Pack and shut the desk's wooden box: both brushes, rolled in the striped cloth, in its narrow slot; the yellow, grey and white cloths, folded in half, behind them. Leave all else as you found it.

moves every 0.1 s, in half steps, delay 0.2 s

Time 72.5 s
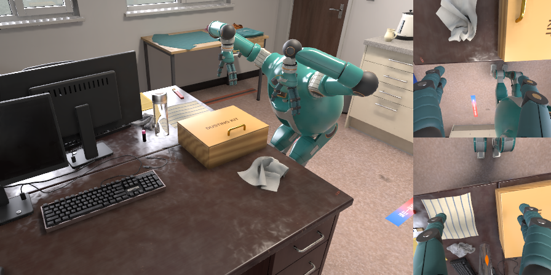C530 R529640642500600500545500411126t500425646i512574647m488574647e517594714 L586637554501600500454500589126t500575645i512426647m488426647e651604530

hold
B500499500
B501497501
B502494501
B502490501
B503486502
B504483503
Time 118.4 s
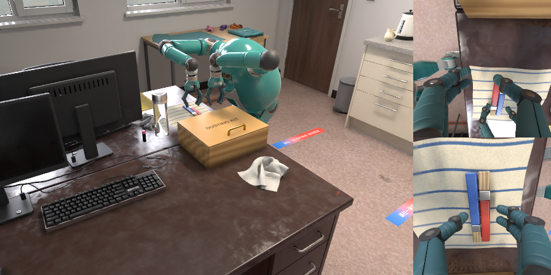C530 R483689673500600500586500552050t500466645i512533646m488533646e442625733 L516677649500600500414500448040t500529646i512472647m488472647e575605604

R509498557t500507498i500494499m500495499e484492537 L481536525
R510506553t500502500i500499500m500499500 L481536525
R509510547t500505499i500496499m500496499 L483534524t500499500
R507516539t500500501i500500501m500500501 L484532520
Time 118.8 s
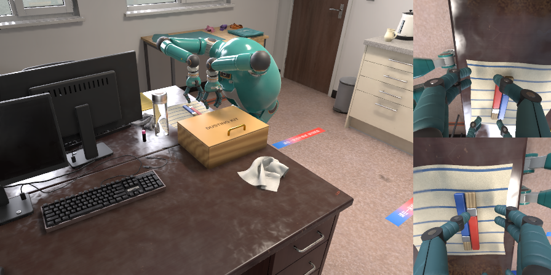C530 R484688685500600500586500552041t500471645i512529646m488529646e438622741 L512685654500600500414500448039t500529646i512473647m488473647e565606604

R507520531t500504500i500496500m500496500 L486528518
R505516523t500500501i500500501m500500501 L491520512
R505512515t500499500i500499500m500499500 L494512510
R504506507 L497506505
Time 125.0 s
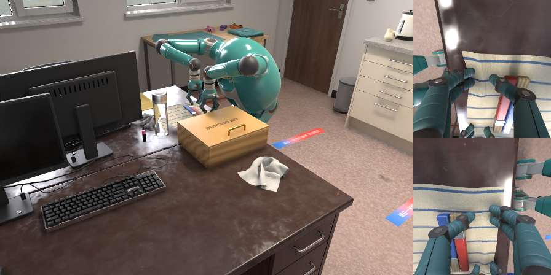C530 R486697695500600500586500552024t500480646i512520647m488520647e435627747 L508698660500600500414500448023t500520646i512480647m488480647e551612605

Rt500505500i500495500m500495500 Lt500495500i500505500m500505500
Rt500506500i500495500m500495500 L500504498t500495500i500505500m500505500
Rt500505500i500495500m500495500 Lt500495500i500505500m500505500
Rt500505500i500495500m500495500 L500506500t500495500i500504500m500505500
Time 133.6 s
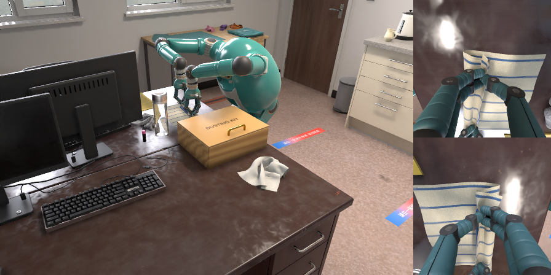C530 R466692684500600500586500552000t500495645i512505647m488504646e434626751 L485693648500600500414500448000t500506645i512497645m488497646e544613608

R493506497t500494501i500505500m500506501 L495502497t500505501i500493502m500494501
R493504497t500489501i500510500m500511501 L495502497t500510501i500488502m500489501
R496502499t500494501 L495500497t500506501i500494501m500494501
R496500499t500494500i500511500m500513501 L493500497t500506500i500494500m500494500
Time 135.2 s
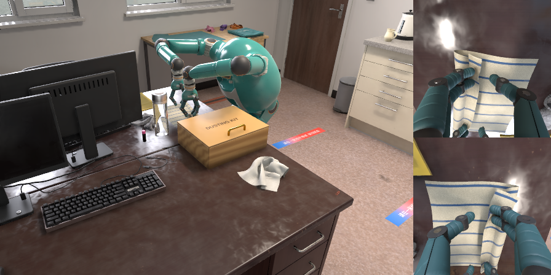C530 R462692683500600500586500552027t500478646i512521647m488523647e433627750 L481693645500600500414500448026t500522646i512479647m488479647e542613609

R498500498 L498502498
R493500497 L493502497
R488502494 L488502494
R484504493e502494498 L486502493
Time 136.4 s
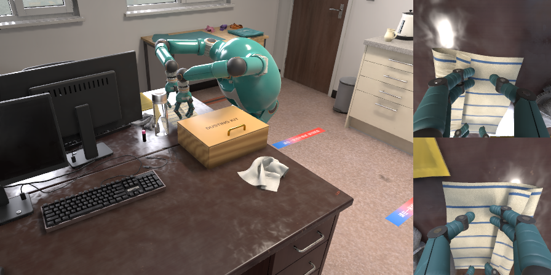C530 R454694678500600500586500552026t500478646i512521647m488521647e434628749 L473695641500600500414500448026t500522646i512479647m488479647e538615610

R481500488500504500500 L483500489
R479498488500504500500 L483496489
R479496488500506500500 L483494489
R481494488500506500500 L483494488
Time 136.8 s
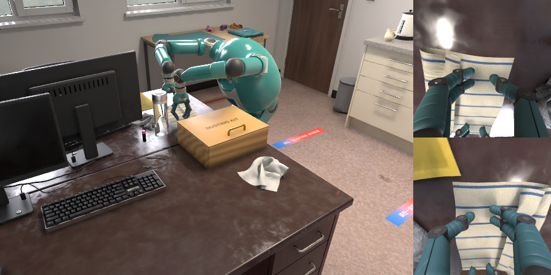C530 R449695676500600500586500550026t500478646i512521647m488521647e434629748 L469695639500600500414500448026t500522646i512479647m488479647e536616611

R485494487500504500500 L487494489
R487494489500504500500 L490494490
R490494492 L492494494
R492496494500502502500 L493496497500500498500
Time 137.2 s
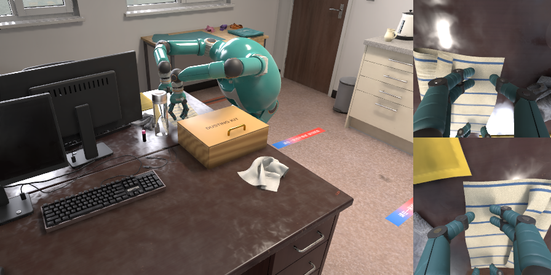C530 R445694673501600500588499547026t500478646i512521647m488521647e435629746 L466694636500600500414500448026t500522646i512479647m488479647e534616612

R495498497 L496498499
hold
hold
hold
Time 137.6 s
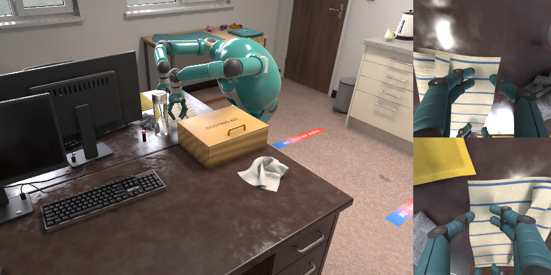C530 R444693672500600501589500546026t500478646i512521647m488521647e435629745 L465693635501600500414501448026t500522646i512479647m488479647e533616613

R500502500 L500502498
R500504500t500501500i500499500m500498500 L498504498t500499500i500501500
R500508498500502500500 L495508497500502500500m500501500
R498510498 L493510497
R498510498500502500500t500504499i500496499m500496499 L493510497500502500500t500495498i500503499m500503499
R498510498t500501500i500499500m500499500 L493510495500502500500t500498500i500502500m500502500
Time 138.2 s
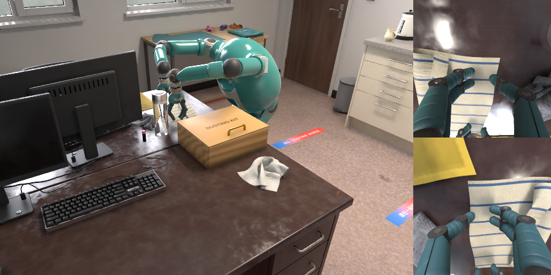C530 R444694672500600500589500545025t500479645i512521647m488520647e435629745 L464694635501600500414501449025t500521646i512479647m488479647e533617613

R498510498500502500500t500504499i500496499m500496499 L493510495500504500500t500495498i500504499m500504499
R498508500t500500501i500499500m500501500 L493510497t500501501i500501501m500501501
R500506500500502500500m500501500 L493508497t500497499i500503499m500503499
R500504500i500501500m500501500 L495506497t500502501i500500501m500500501
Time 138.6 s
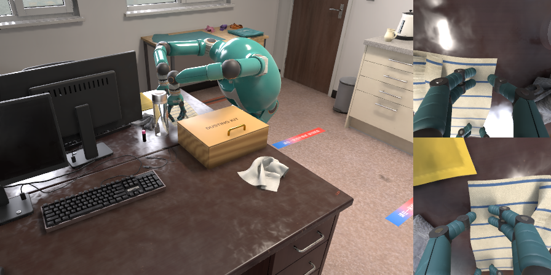C530 R443696672500600501590500544020t500481645i512518646m488518647e435630745 L463696634501600500413501451019t500518645i512482646m488482646e531619613

L498502498500502500500
L500500500
Rt500499499
hold
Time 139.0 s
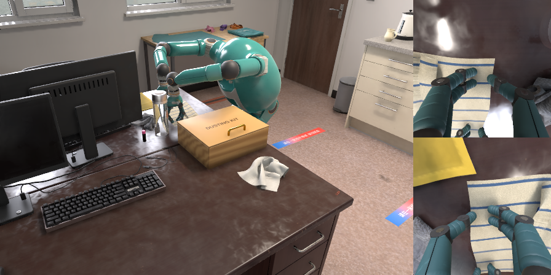C530 R443697672500600501590500543020t500481646i512518646m488518646e435631744 L462697634501600500413501451018t500518645i512483647m488483647e530620613

R500502500
R500504500 L500504500
R500506500 L500506500
Rt500505499i500497499m500496499 L500508500
R498508500t500510497i500493498m500493498
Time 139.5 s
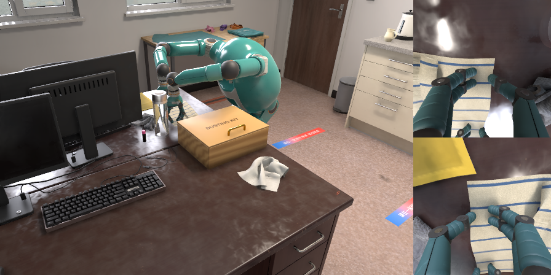C530 R443697672500600500590500543021t500480645i512518646m488518646e435631744 L462698634501600500412501452020t500519645i512483647m488483647e530620613

Rt500513495i500490497m500490497 L500508500i500499500m500499500
Rt500508497i500493498m500493498
Rt500502500i500497500m500497500 Li500499500m500499500
R500506498t500498502i500501501m500501501 Li500499500m500499500
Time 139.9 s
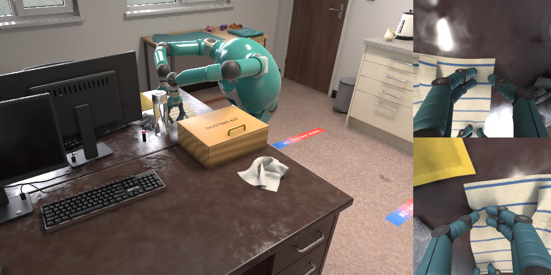C530 R443698672500600500590500543007t500489642i512513644m488512644e435631744 L462698634501600500412501452019t500519645i512483647m488483647e530620613

Rt500496503i500503502m500502502
Rt500496502m500503502
R500508500t500495502i500503502 Lm500499500
hold
Rt500495502i500503502m500503502
Ri500504502 Li500499501
Lm500499501
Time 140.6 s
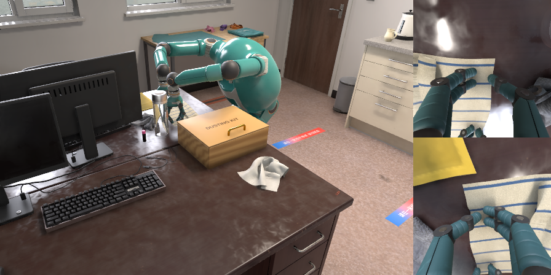C530 R443698672500600500590500543003t500489643i512510645m488510644e435631744 L462698634501600500412500452020t500519645i512483646m488482646e530620613

R498508500m500504502
R500502500t500496502 Lt500501501
R500496500
Li500498501
Rt500498501
R500498500t500498501i500502501m500502501
Rt500496501i500504501m500504501
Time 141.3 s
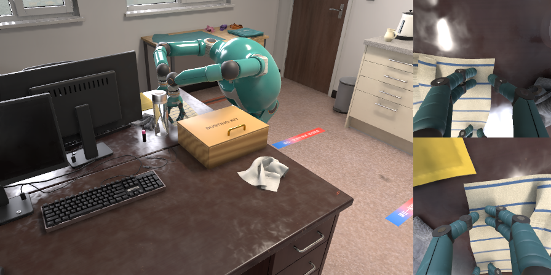C530 R443697672500600501590500543010t500486645i512513646m488513646e435631744 L462698634501600500412501452020t500519646i512482647m488482647e530620613

R500500500t500495500i500505500m500506500
Ri500505500
Ri500503500 Lt500501500
Rt500498500i500502500m500502500
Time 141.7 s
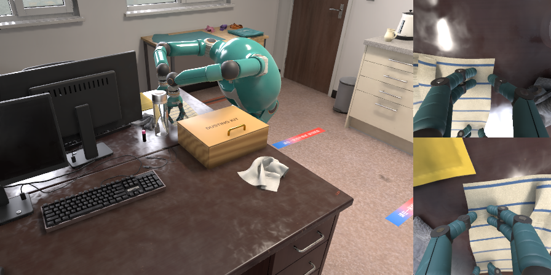C530 R443697672500600500590500543019t500482645i512517647m488517647e435631744 L462698634501600500412501452020t500519646i512482647m488482647e530620613

R502502500
Ri500501500
hold
hold
hold
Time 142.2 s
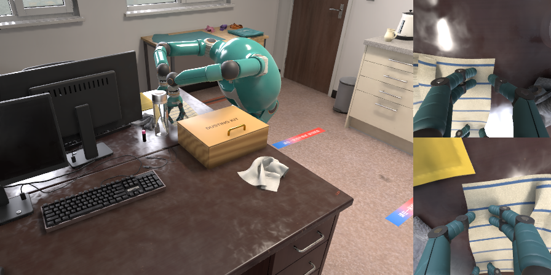C530 R444697672500600500590500543023t500479645i512519647m488519646e435631744 L462698634501600500412501452020t500519646i512482647m488482647e530620613

hold
R500502500
R500504500 L500506500
R500506500 Lt500500499i500498501
hold
Ri500501500 Lt500499500
Rm500501500
R500508500t500499501
Rm500502501
R500506500
Ri500501501 L500508500
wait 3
Rt500505500i500495500m500495500 Lt500495500i500504500m500505500
Li500505500
R500508500t500506500i500494500m500495500 Lt500495500m500505500
Rt500505500i500495500m500495500 Lt500495500i500505500m500505500
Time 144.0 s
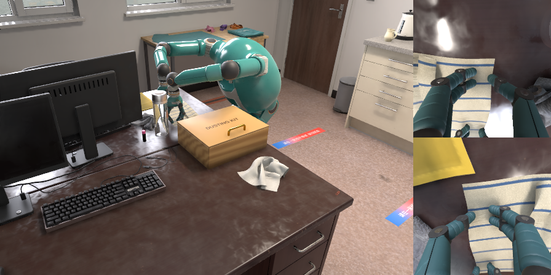C530 R444697672500600500590500543022t500480646i512519647m488519647e435631745 L462698634501600500412501452018t500518646i512483647m488483647e530620613

Rt500505500i500495500m500495500 Lt500495500i500505500m500505500
Rt500505500i500495500m500495500 Lt500495500m500505500
Rt500505500i500495500m500495500 Lt500495500i500505500m500505500
Rt500505500i500495500m500495500 Lt500494500i500505500m500505500
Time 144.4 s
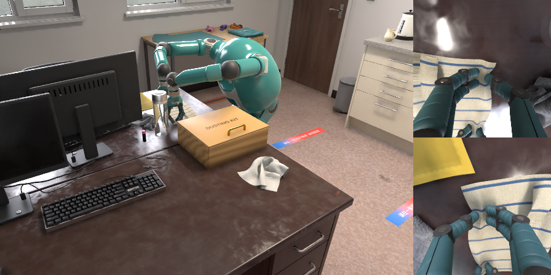C530 R444697672500600500590500543009t500487645i512513647m488513647e435631744 L462698634501600500412501452007t500512646i512488647m488489647e530620613

Rt500504500i500495500m500495500 Lt500495500i500505500m500505500
Rt500504500i500495500m500495500 Lt500494500i500505500m500505500
Rt500505500i500495500m500495500 L502508500t500494499i500506499m500506499
R498510500t500500499i500494500m500494500 Lt500497499i500506500m500502499
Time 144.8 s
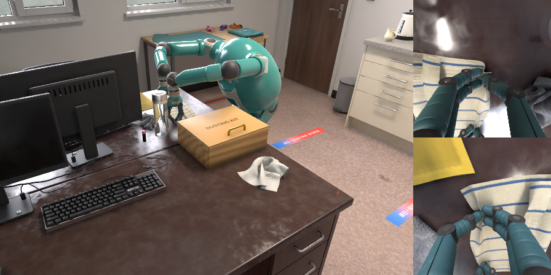C530 R444697672500600500590500543000t500492645i512507647m488508647e435631744 L462698634500600500412500452000t500507646i512492647m488493647e530620613

Rt500502499i500496499m500498499 L502508500t500491496i500506497m500507497
R498510500t500513494i500489495m500489495 Lt500480490i500514493m500515493
R498508500t500525487i500483490m500482490 Lt500471482i500521488m500523488
Rt500531480i500477486m500476486 Lt500469479i500523486m500525486
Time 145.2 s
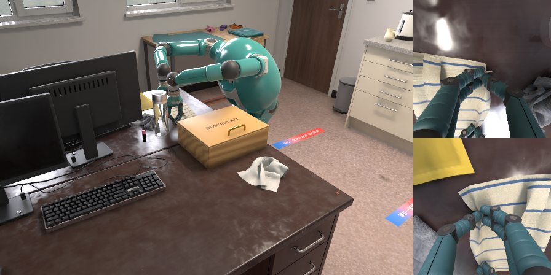C530 R444697672500600500590500543000t500491646i512505648m488506647e435631744 L462697634500600500412500452000t500507647i512495647m488493648e530620613

Rt500530481 L502508498t500471480
Rm500477487 Lt500473481i500522487
hold
hold
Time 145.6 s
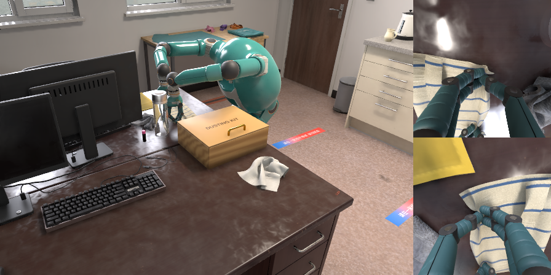C530 R444697672500600500590500543000t500494645i512504646m488505647e435631744 L462698634500600500412500452000t500503645i512496647m488494647e530620613

R500502502 L504502499
R501498504 L504498499
R503490503 L506490501t500475483
R507482503 L507480505m500514492
R511476504 L510474506
R513474505 L512474508
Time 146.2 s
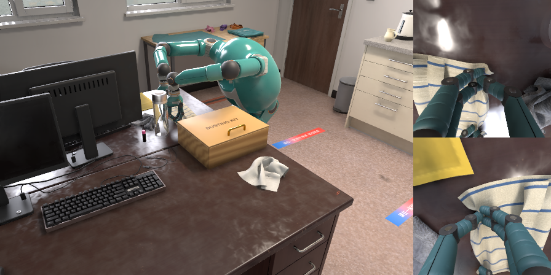C530 R444696672500600501590500543000t500494645i512503646m488505647e435631745 L462697634501600500412501452000t500498643i512495647m488503643e531619613

R516474509 L517474511
R519476510 L521474510
R521476512 L523476511
R525478513 L523478513
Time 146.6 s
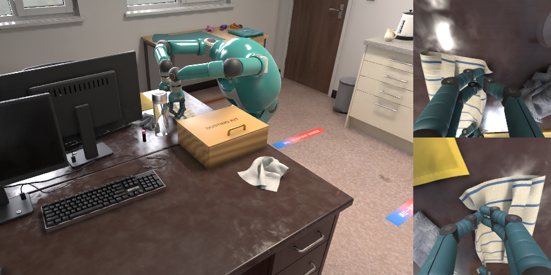C530 R447691673500600500590500543000t500494645i512503646m488505647e435628746 L465691636501600500412501452000t500498643i512495647m488503643e534616612

R525484513 L525484513
R525490513 L526488515
R528494514 L528494514
R530496516e499488506 L528496514
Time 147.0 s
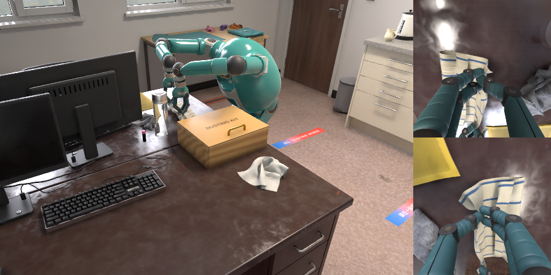C530 R452686676500600500590500543000t500494645i512503646m488505647e435625747 L471686638501600500412501452000t500498643i512495647m488503643e538613611

R530496516 L530498514
R530498516 L530498516
R530502514 L530502516
R528504514 L528504516
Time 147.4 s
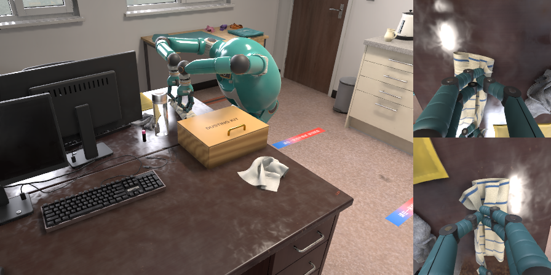C530 R459685679500600500590500543000t500494645i512503646m488505647e434623749 L477685642501600500412501452000t500498643i512495647m488503643e542611609

R528508514 L528508514
R528512514 L527512512e515496495
R528514514500500498500 L528514514e515496495
R526516515 L526514515e511500495
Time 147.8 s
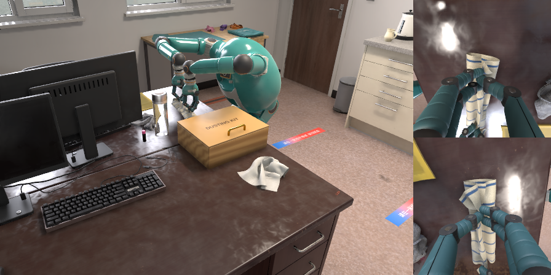C530 R465686683500600500590500543000t500494645i512503646m488505647e434624749 L483686645501600500412501452000t500498643i512495647m488503643e545611608

R526516515 L526516515e513502493
R526516515 L525516513e509500496
R525516513 L525518513e507502496
R523518511 L523518511
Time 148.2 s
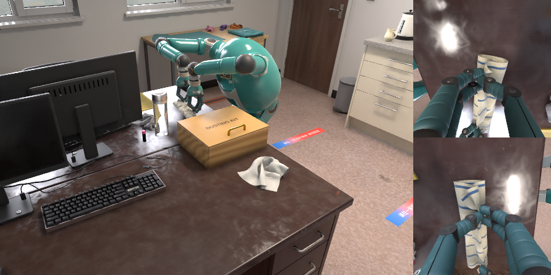C530 R471689686500600500590500543000t500494645i512503646m488505647e434625749 L489689648501600500412501452000t500498643i512495647m488503643e548611607

R518520508 L518520508
R514520507 L514520507
R509516504 L510516506
R505512503 L505512503
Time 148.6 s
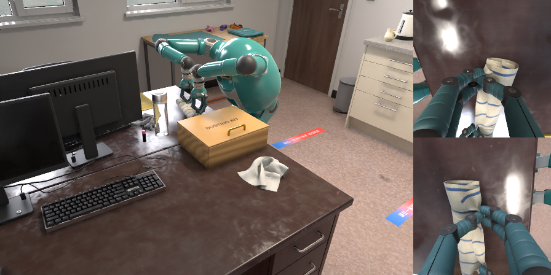C530 R476693688500600500590500543000t500494645i512503646m488505647e434627749 L494693650501600500412501452000t500498643i512495647m488503643e549612606

R502508502
hold
hold
hold
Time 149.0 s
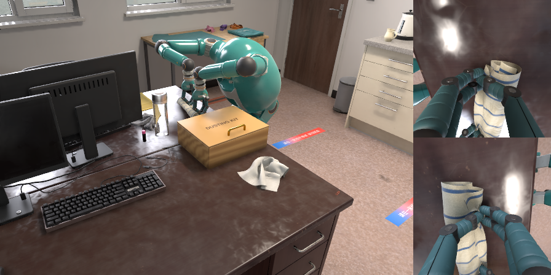C530 R477695689500600500590499543000t500494645i512503646m488505647e434629748 L496696651501600500412501452000t500498643i512495647m488503643e549613606

R502502502i500479488 L502502502t500479485
R505502503t500521487i500485491m500483491 L505504503t500485491i500517491m500509495
R505504503t500505496i500499497m500497497 L507504503t500502499i500503497m500495501
R505504503t500497500i500505500m500503500 L506502501t500509502i500499499m500490503
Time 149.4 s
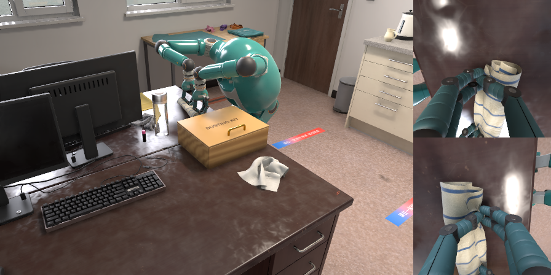C530 R478696689500600500590499543000t500494645i512503646m488505647e434629748 L496696652501600500412501452000t500498643i512495647m488503643e549613606

R505502503t500489501i500512501m500510500 L506504501t500518503i500490500m500484503
R507502503t500491501i500508501m500507501 L505504503t500511503i500494501m500490503
R507502505t500486501i500511501m500510501 L505504503t500515503i500489501m500483503
R505504505t500491500i500504500m500504500 L507504503t500506501i500496500m500493501
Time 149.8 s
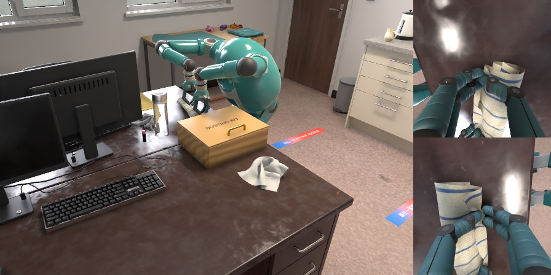C530 R479696690500600500590500543005t500489645i512511646m488511646e434629748 L497697652501600500412501452000t500506643i512491646m488497644e550613605

R505504503t500488500i500506500m500506500 L507504503t500510500i500492500m500491500
R505502503 L507504503t500506500
Lt500504500
Rt500498500
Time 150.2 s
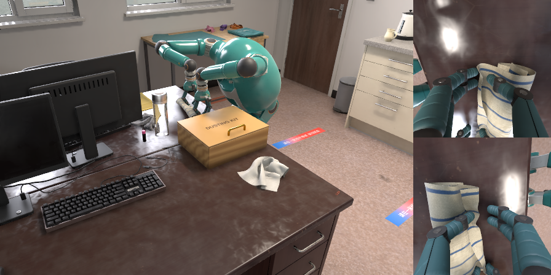C530 R480697691500600500590500543025t500476645i512518647m488518647e434630748 L499697653501600500412501452018t500518645i512484646m488484646e550613605

R500502500t500501500
Rt500502500e502494498
Rt500503500
Rt500503500
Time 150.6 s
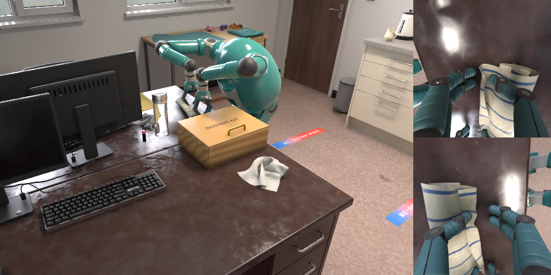C530 R481697691500600500590500543029t500473645i512520647m488520647e434630748 L499698653501600500412501452023t500521645i512481646m488481646e550614605

R500500500t500503500
Rt500503500
Rt500503500
L500500502
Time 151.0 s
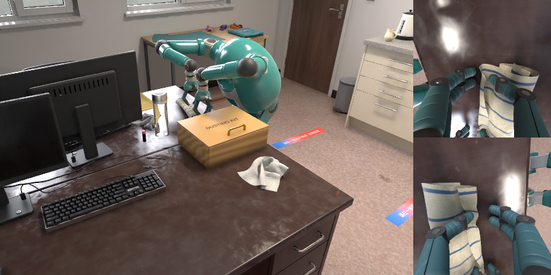C530 R481697691500600500590500543026t500477645i512520647m488520647e434629748 L499697653501600500412501452023t500521645i512481646m488481646e550614605

R502502502t500502500 L502502502
R507502505 L507502503
R512504506 L510504506
R514504507 L512504508
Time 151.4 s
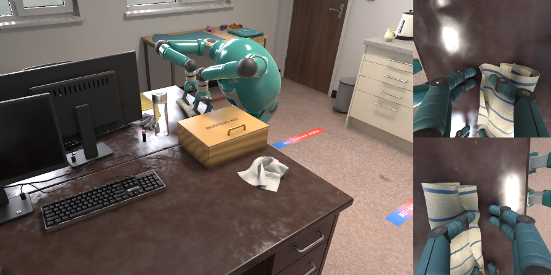C530 R481697691500600500590500543024t500479645i512520647m488520647e434629748 L499698653501600500412501452023t500521645i512481646m488481646e550614605

R516504509t500500501 L516502509t500499500
R519504510 L520502508
R521504512 L521504510
R521506512 L519504510
